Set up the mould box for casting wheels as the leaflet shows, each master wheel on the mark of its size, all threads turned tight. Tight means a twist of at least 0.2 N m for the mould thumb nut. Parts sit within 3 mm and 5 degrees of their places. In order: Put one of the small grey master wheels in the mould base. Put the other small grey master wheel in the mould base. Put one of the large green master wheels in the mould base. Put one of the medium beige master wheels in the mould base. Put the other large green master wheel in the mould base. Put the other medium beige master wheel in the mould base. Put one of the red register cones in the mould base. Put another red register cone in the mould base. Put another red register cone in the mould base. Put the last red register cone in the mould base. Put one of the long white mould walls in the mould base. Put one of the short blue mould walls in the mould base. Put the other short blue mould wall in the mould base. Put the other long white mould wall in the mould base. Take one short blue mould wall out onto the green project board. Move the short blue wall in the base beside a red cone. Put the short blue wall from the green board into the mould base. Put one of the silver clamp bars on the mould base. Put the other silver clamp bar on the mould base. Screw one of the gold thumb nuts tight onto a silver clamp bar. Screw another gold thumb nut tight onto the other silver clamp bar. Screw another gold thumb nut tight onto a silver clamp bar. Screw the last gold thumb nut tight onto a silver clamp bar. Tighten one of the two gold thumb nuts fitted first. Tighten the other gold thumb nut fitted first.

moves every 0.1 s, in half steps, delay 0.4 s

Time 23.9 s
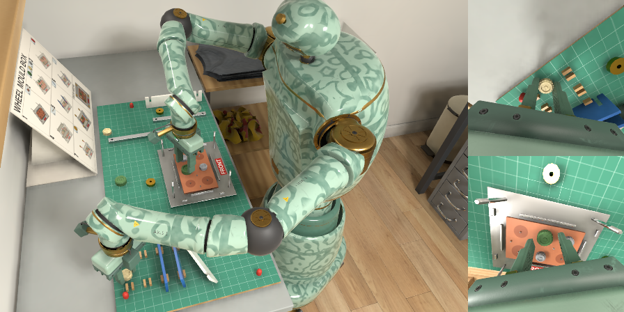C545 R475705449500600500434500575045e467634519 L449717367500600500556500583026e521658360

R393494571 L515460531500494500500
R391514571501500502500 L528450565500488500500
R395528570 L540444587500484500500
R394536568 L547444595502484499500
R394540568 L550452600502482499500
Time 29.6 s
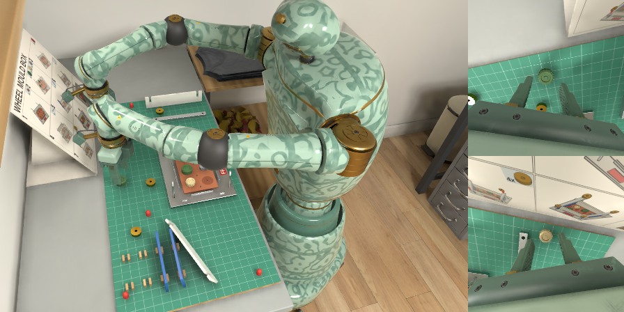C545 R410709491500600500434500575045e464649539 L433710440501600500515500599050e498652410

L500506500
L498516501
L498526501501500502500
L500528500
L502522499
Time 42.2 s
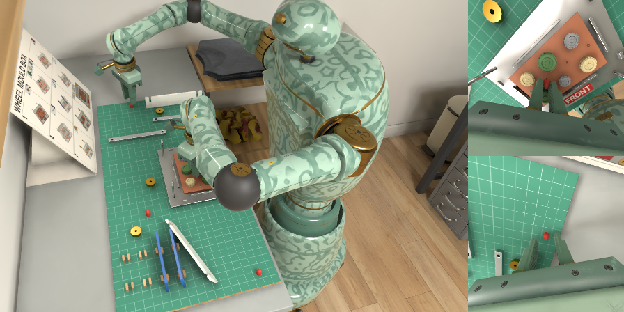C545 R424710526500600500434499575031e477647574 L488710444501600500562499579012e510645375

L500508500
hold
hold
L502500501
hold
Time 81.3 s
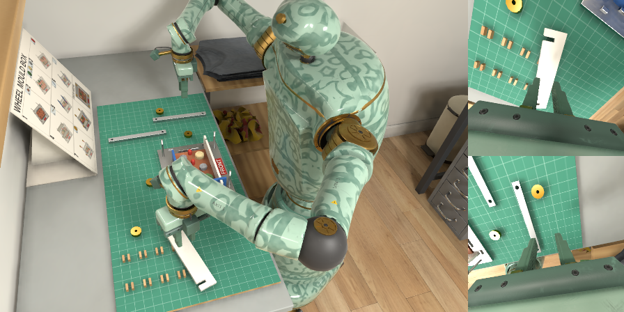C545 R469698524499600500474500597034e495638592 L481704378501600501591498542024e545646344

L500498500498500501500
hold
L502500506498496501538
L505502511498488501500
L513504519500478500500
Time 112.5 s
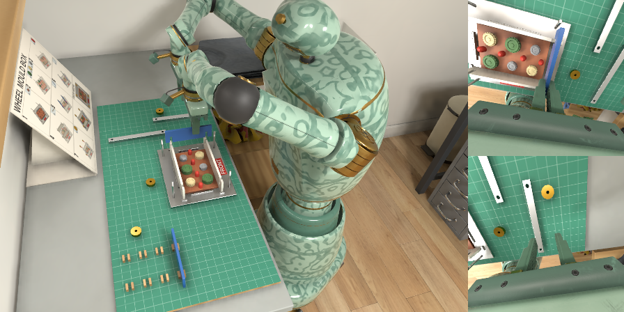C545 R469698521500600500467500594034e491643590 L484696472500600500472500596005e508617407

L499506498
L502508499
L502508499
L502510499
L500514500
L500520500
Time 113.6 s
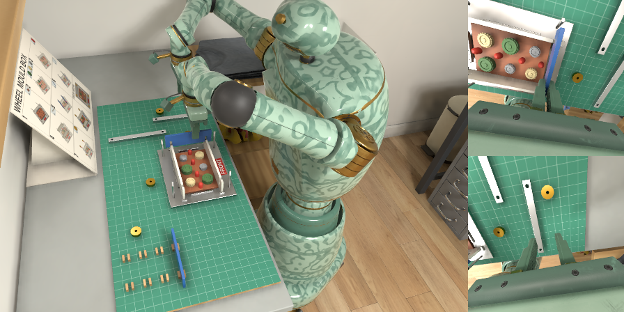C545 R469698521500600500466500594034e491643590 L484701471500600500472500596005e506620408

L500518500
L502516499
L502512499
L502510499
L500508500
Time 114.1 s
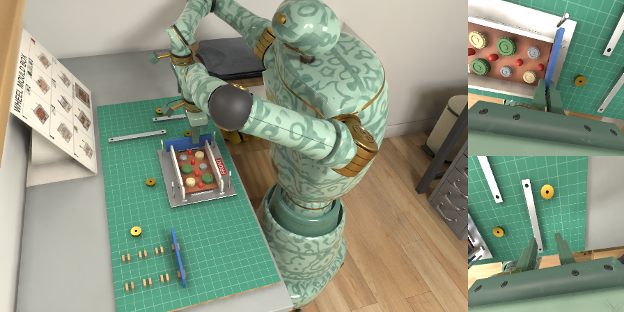C545 R469698521500600500466500594034e491643590 L484706472500600500472500596005e505622408

hold
hold
hold
L502500501500500500513
hold
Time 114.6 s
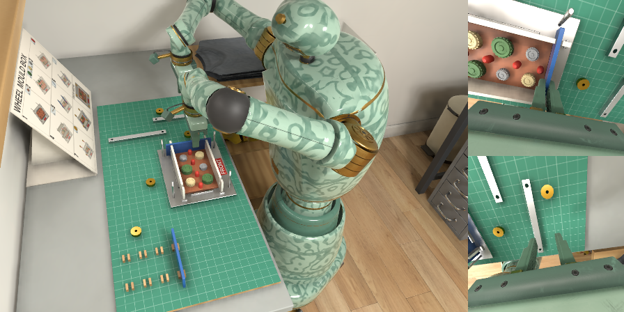C545 R469698521500600500466500594034e491643590 L484709471501600500472500596005e504624408

hold
L500498500
hold
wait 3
R503504497500502500500 L502486499
R506512492500504500500 L502466499
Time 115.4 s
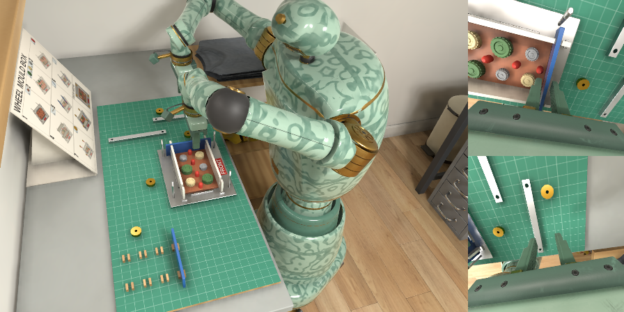C545 R469698521500600500466500594034e491643590 L484709472501600500472500596018e504624408

R513528486500506500500 L502458491500504500506
R521544480500510500500 L499470475500510500500
R523548477500510500500 L498484449500522500500
R518536481500506500500 L496492416500538500500
R511520489500504500500 L497494391500550500500
R505508495 L497496376498556501500
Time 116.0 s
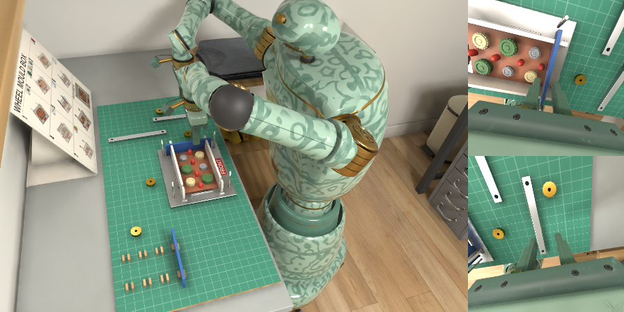C545 R472704518500600500471500596034e489645588 L484702470500600500475500597024e506621405

L498498370498558501500
L498500370498558499500
L498502370498558499500
L495502369498560499500
L495502369498560501500
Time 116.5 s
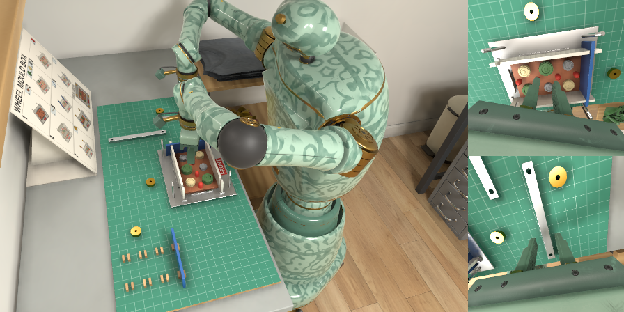C545 R474710515500600500475500597034e486646586 L483701442500600501518499598024e513626378

L495504369498558501500
L496506371498558499500
L495508369498558499500
L496508372498558501500
L497510376498556501500
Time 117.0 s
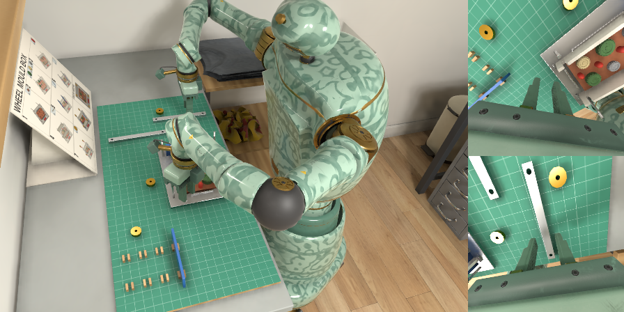C545 R474710515500600500475500597034e486646586 L481701409500600501565499576024e530637355

L497508397498546501500
L497506428498532501500
L500502461498518501500
L500500485
hold
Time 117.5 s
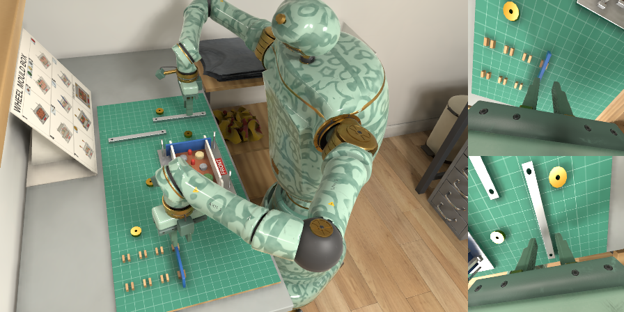C545 R474710515500600500475500597034e486646586 L480704378500600501593499536024e545647344

L500500500
hold
L500504500
L500512500
L500522500
L500532500
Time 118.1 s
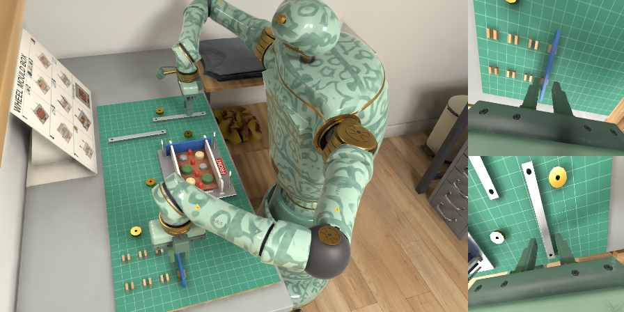C545 R474710515500600500475500597034e486646586 L480704372500600500596500528024e547648343

L502530501
L502518501
L502506499500500500476
hold
L500500500
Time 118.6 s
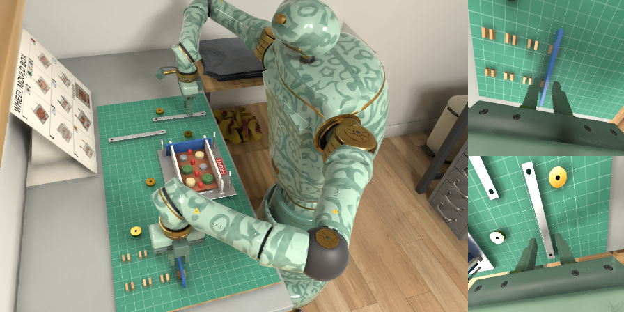C545 R474710515500600500475500597034e486646586 L480710372500600500596500528024e546651343

hold
L500490500
L500476500
L506460521500484500500
L514450558500456500500
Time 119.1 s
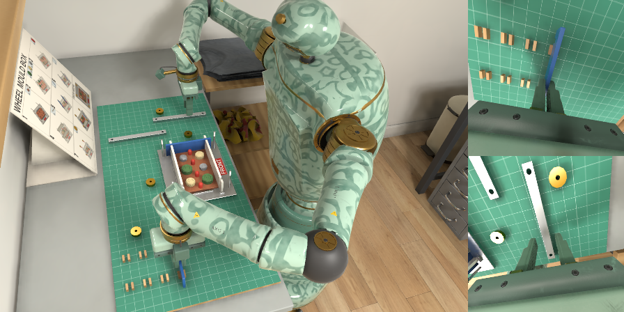C545 R474710515500600500475500597034e486646586 L480711372500600500596500528005e546651343

L523446593500432500500e479446516
L530450612500418500500e471436524
L533454620502412499500e465432532
L533456622502410499500
L533454622501408498500
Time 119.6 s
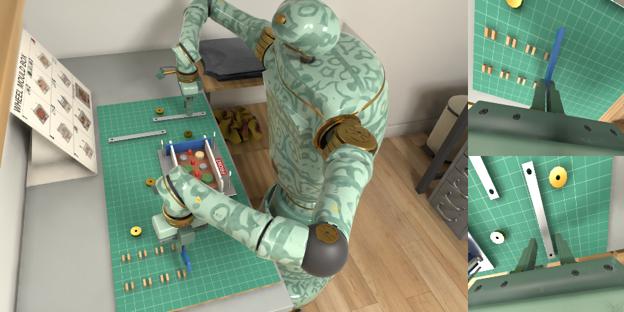C545 R474710515500600500475500597034e486646586 L482702383500600500584500554005e544644345

L533452622502408499500
L533464620504410499500
L533492615504414499500
L525522591502434499500
L514544550502464499500
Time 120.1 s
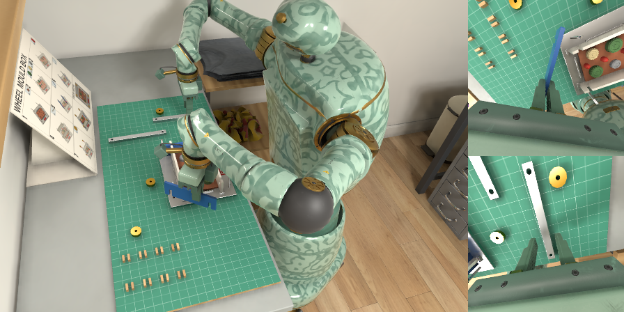C545 R474710515500600500475500597034e486646586 L490690413500600499519501598005e534624357

L505542517502486501500
L503524503
hold
hold
hold
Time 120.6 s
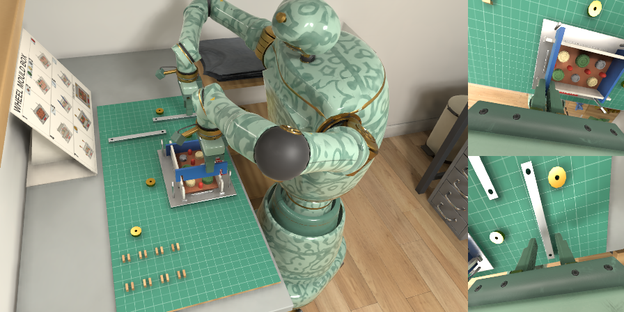C545 R474710515500600500475500597034e486646586 L496695431501600500472500596005e525617369

L500504500
L500508500499500498500
L502510499
L502510499
L502512499
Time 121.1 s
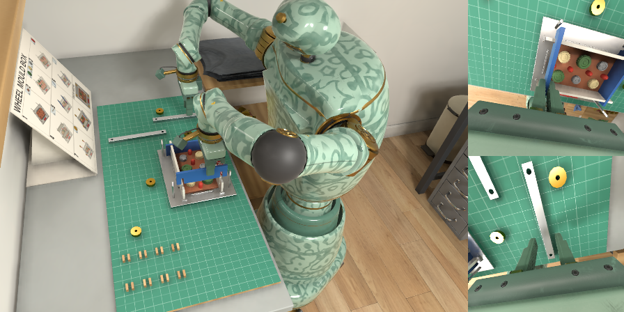C545 R474710515500600500475500597034e486646586 L496696432500600500472500596005e525617369

L501518502
L501522502
L500520500
L502516499
L502512499
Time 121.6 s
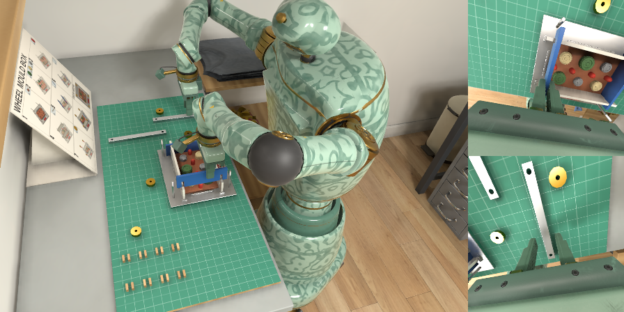C545 R474710515500600500475500597034e486646586 L496700432501600500472500596005e523619370

L502514499
L500518500
L500518500
L500514500
L502510501
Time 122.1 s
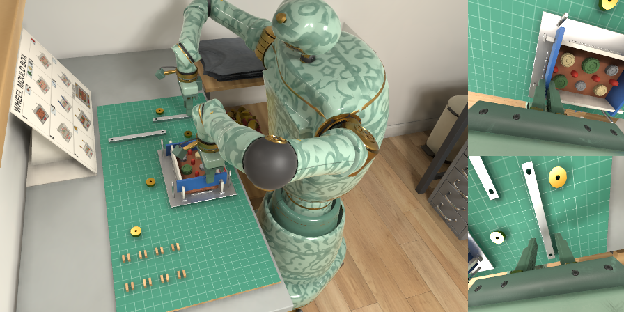C545 R474710515500600500475500597034e486646586 L496705432501600500472500596005e522622370

L502510501
hold
L500502500
hold
hold
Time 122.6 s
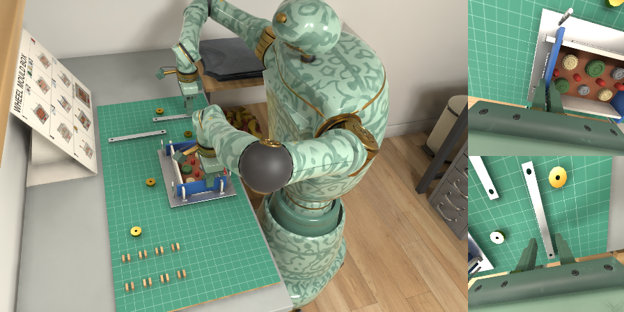C545 R474710515500600500475500597034e486646586 L496708432501600500472500596005e520624370

R500510500 L502500499500500500513
R500522500
R500530500 L500498500
R502530501
R502522501
R500510500499500502466 L502496501
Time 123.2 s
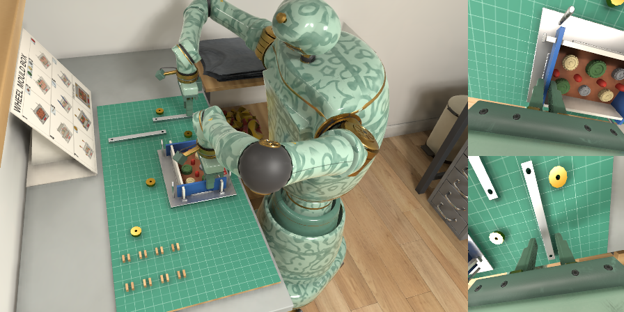C545 R474712515500600500475500597034e486647586 L496709432501600500472500596018e520624370

R500502500 L502478501
L501458498500500500526
L496462485500504500500
L489476466500510500500
L478488435500520500500
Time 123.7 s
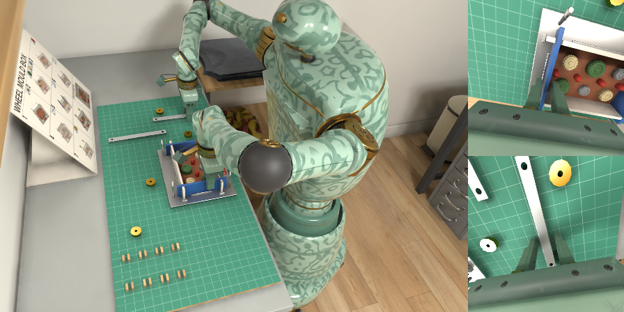C545 R474717515499600500475500597015e486649586 L496707432501600500472500596018e521623370

R502498499 L467490408500528500500
R502488499 L461492386500532500500
R503476495 L459494379500534500500
R508464467 L458496377498536501500
R517458433502498499500 L458496377498538501500
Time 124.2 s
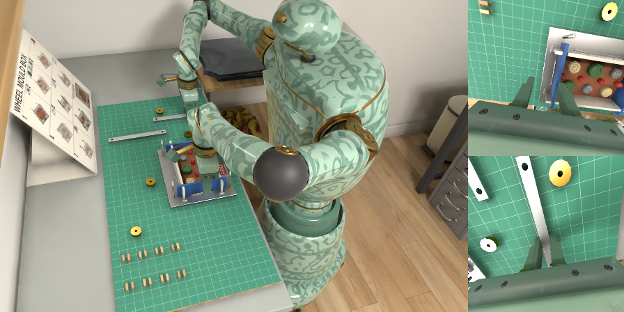C545 R474717515499600500475500597015e486649586 L491701419501600501485500599044e529624361

R523454409 L459496381498536501500
R525450402 L464496390498532501500
R525448400498498501500 L474496418498524501500
R527448400 L481496447498516501500
R527454401498498499500 L491500474498508501500
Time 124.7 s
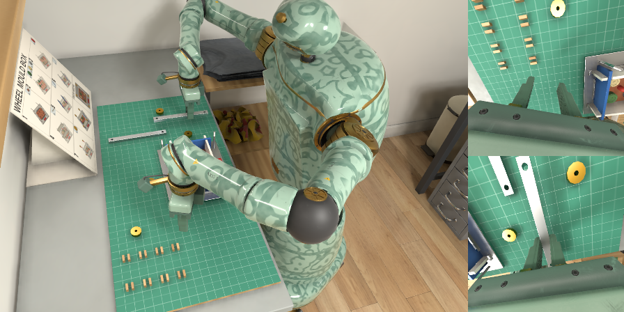C545 R477708504499600501474499597015e478642575 L480700388501600501517499599044e540634349

R525462408
R518478431 L500498500
R512494453 L501498502499500502500
R504502478 L501498502
R502500493
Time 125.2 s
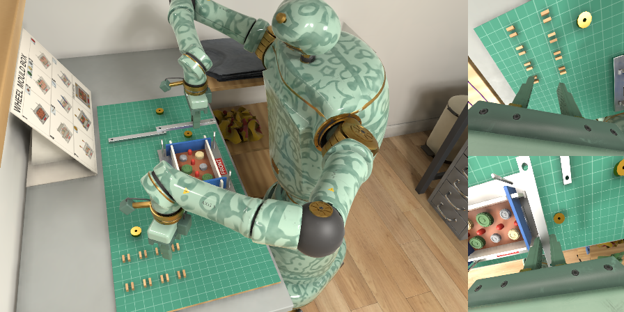C545 R483696478499600501472499596015e469630548 L476699375501600501529499596044e542637347

hold
hold
R500504500
R498510501
R501510502
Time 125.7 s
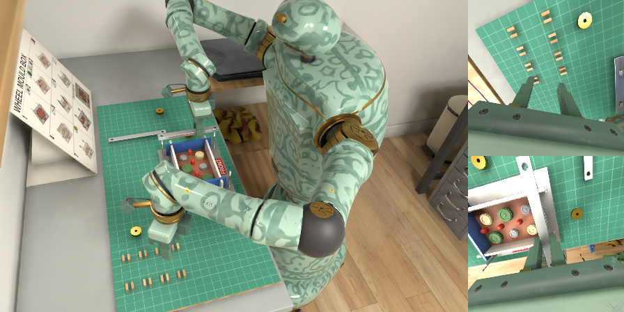C545 R485695472499600500473500596015e469628541 L476699376500600500529500596044e542637347

R501508502
R502510499
R500514500
R501518502
R502520501
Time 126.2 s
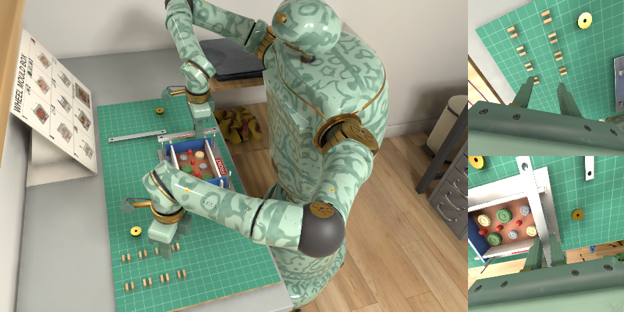C545 R484697472500600500473500596015e468630541 L476699376500600500529500596044e542637347

R502520501
R500516500
R500510500
hold
hold
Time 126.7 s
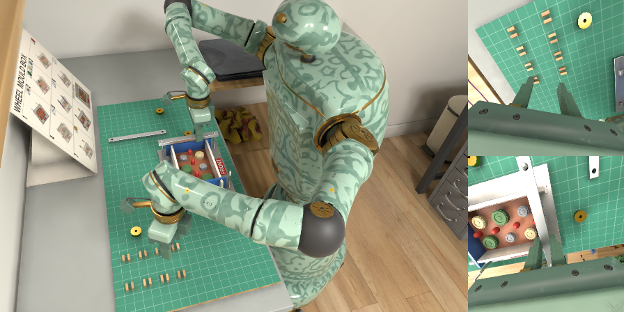C545 R485702472500600500472500596015e467633541 L476699376500600500529500596044e542637347

R502502501501502498510
R502500501
hold
hold
hold
hold
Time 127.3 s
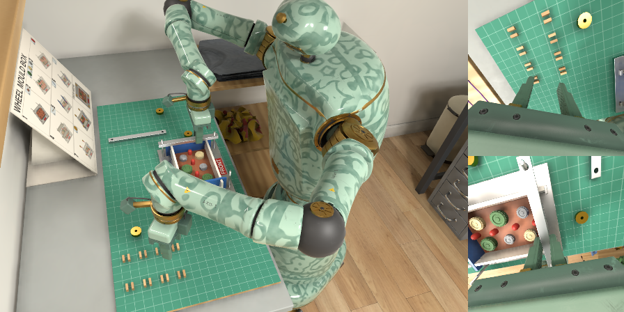C545 R484703472499600500473500596025e467633540 L476699376500600500529500596044e542637347

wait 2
R500492500
R500478500
R493472504498500501509
R478476510
R450486522500498500500
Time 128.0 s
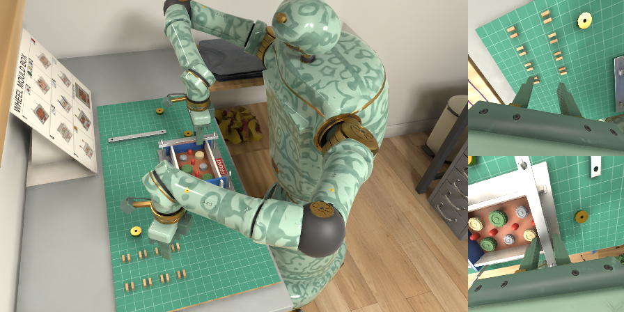C545 R484703472500600500473500596025e467633540 L476699376500600500529500596044e542637347

R418492533
R398504542
R388524547e500546546
R388542547501498502500
R392550544
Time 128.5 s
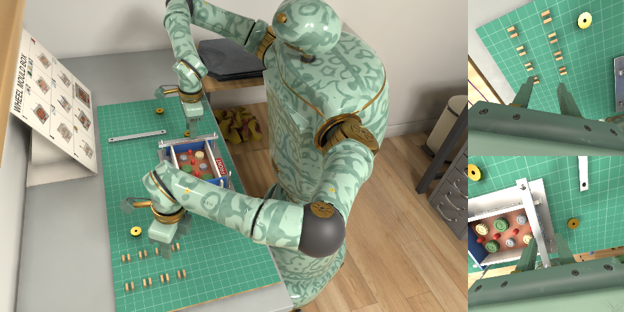C545 R474698476500600500472500596034e468632547 L476699376500600500529500596044e542637347

R411542537
R438530525
R466518513
hold
R498500501
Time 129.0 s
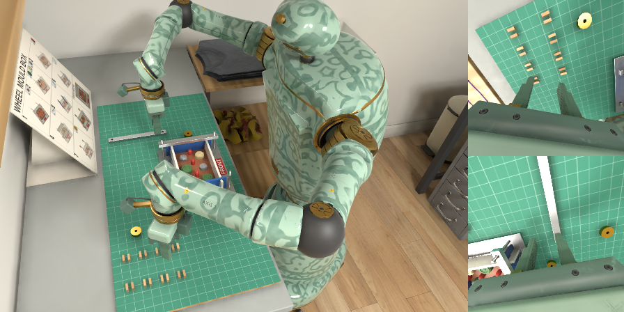C545 R447707487500600500472500596034e468644556 L475699376500600500529500596044e542637347

hold
hold
hold
hold
hold
hold
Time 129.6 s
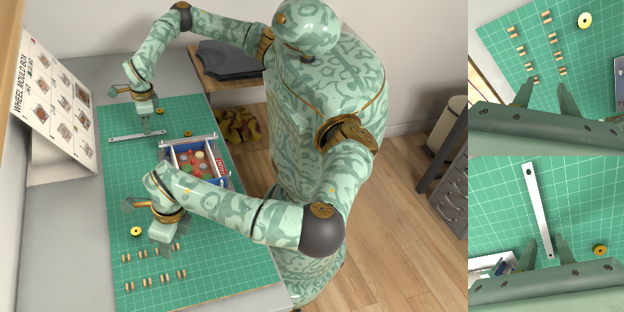C545 R442709489499600500472500596034e468646556 L476699376500600500529500596044e542637347

R501510498
R501522498
R500530500502500499500
R501530502
R502522501
R502510499498500501466
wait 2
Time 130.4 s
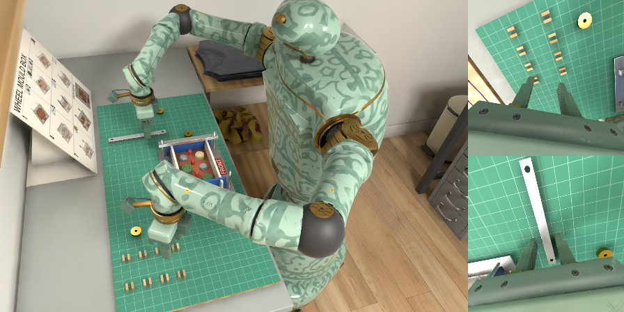C545 R442715489500600501472499596034e467649555 L476699376500600500529500596044e542637347

hold
R500498500
R500488500
R505474496
R521456480
R540440458
R555426444
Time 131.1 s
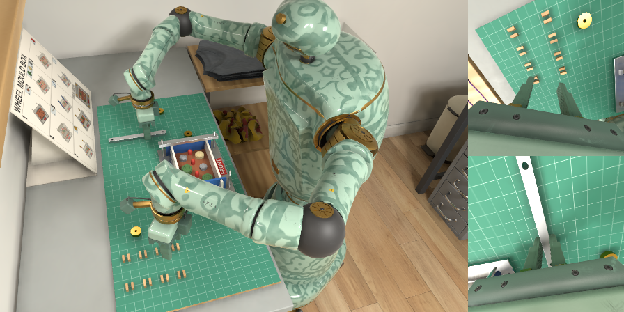C545 R442716489500600500472500596015e467650556 L476699376500600500529500596044e542637347

R560418438
R565426435
R570444429
R574472422
R577494417
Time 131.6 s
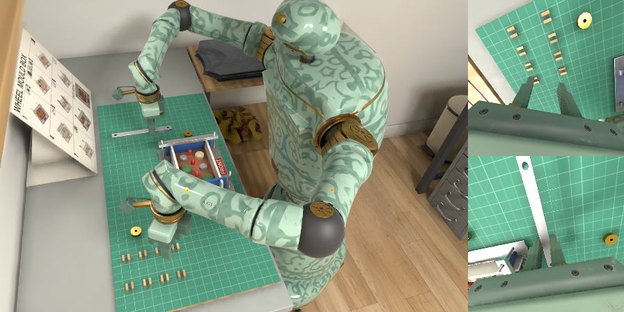C545 R451702480499600500472500596015e467639549 L476699376500600500529500596044e542637347

R581504416
R581502416
R581500416
R581500416e519494408
R577502419
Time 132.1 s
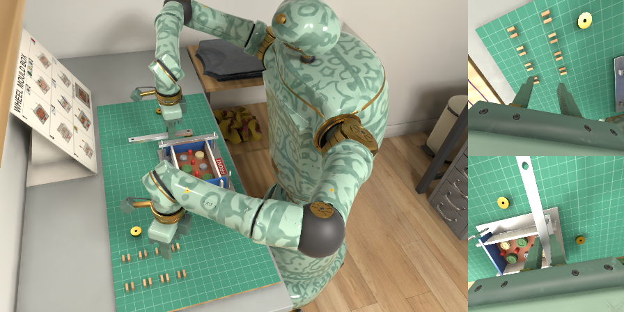C545 R470693460499600500472499596015e468630529 L476699376500600500529500596044e542637347

R571504425
R553506444498502501500
R534506464
R516504483
hold
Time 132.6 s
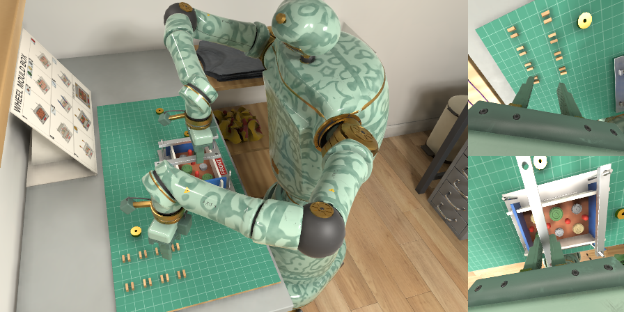C545 R490694438500600501472499596015e473627505 L476699376500600500529500596044e542637347

hold
hold
hold
hold
hold
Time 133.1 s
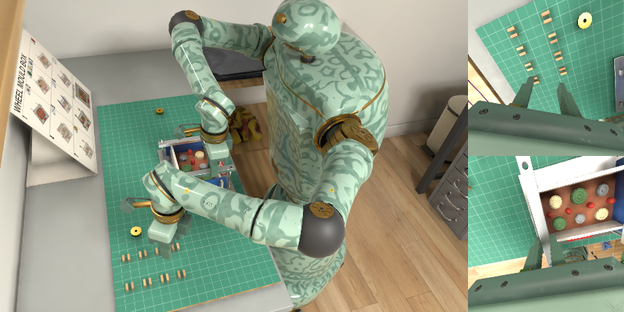C545 R496695432499600500473500596015e476627499 L476699376500600500529500596044e542637347

R499498502
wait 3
R502504499
R501508502
R501510502
R501508502
R502510499
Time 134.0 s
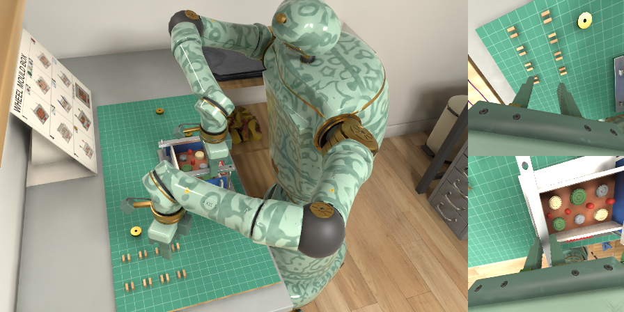C545 R496696432499600500473500596015e475628500 L476699376500600500529500596044e542637347

R502514499
R500518500
R501520502
R502518501
R502514501500500500500
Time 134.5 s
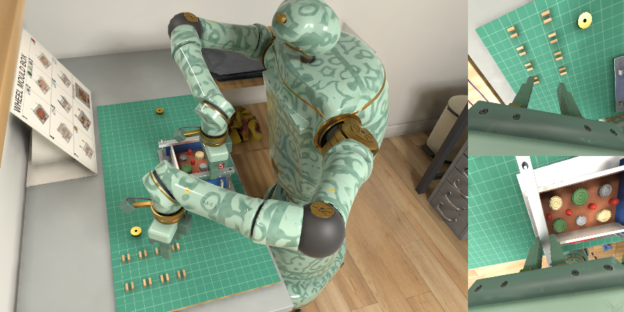C545 R496699432499600500473500596015e475629499 L476699376500600500529500596044e542637347

R502510501
hold
hold
R500500500
R500496500
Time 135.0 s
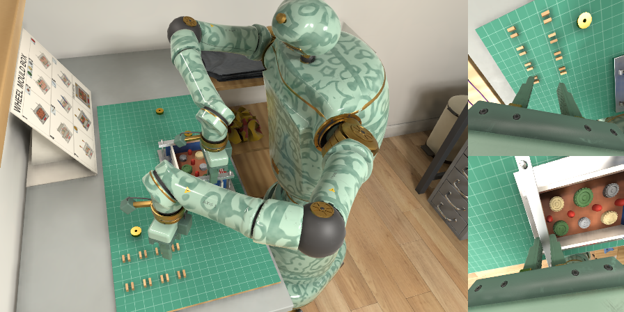C545 R496703432499600499473500596015e474631499 L476699376500600500529500596044e542637347

R502494499
R502496501
R502500501
R502504499
R502506499
hold
R501504502
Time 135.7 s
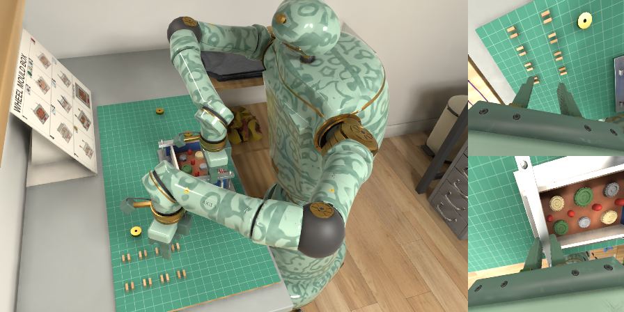C545 R496702432500600500472500596015e474631499 L476699376500600500529500596044e542637347

hold
hold
R498502501501500502510
hold
hold
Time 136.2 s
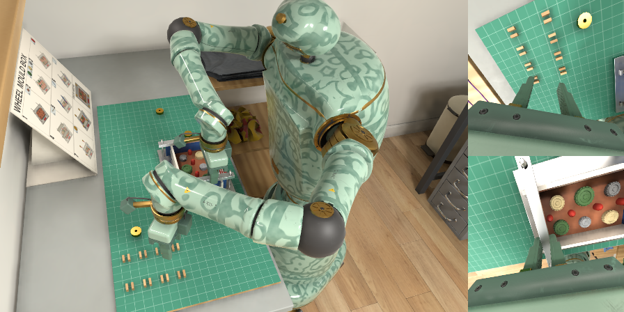C545 R496703432500600500473500596015e474632499 L476699376500600500529500596044e542637347

hold
hold
R501496502
R501484502
R501474502500498500519
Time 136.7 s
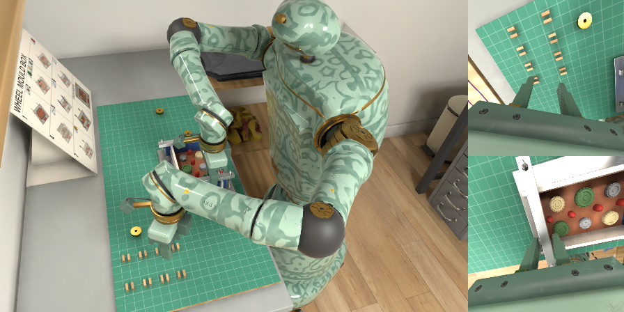C545 R496703432500600500473500596025e474632498 L476699376500600500529500596044e542637347

R493474514500488500500
R484482531500474500500 L501498504
R467488561500448500500 L496498516
R455492587500426500500e457540595 L489498534500502500500
R443496604500410500500e459548615 L478498564
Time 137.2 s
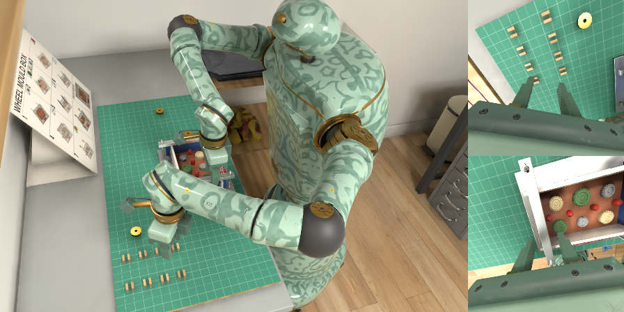C545 R496699433499600500469500595044e474630500 L476699376500600500529500596044e542637347

R439500612500404500500e469552622 L468498589500502500500
R438500616502400499500e482552623 L463496607500504500500
R438500616502400501500e494554622 L461496614500504500500
R440504616502400501500e506556621 L460494619500504500500
R440508616502402501500 L460494619
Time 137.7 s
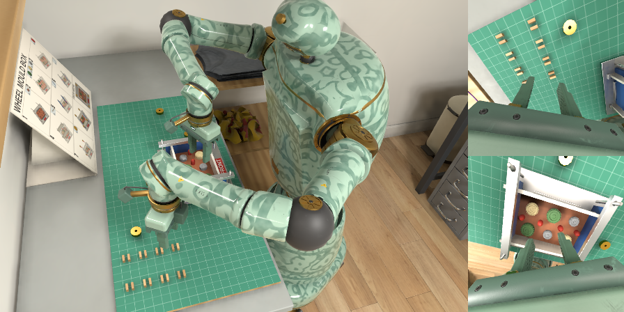C545 R483697455500600499417500556044e465639525 L471699388500600500530500595044e534635352

R440516616502402501500 L461510616501504502500
R440522616502402501500 L463530609
R438524616502402501500 L465548599502504501500
R440526614501404502500 L468554588
R443532609501408502500 L478544564501502502500
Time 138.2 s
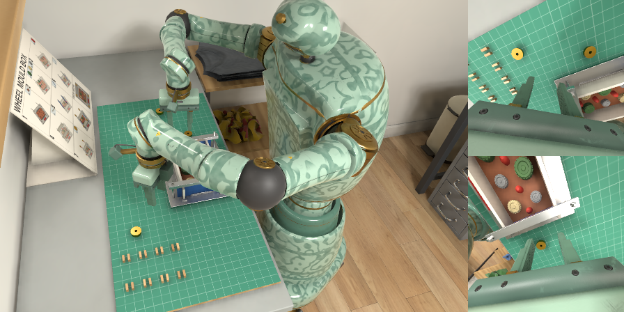C545 R468699485500600499404499471044e468653556 L461699418501600500533500594044e515633371

R448534599502418501500e547548558 L486528541
R462528573502438501500e535536538 L495512518e492502517
R477522546502462499500
R489510522501482502500
R498504507501494502500
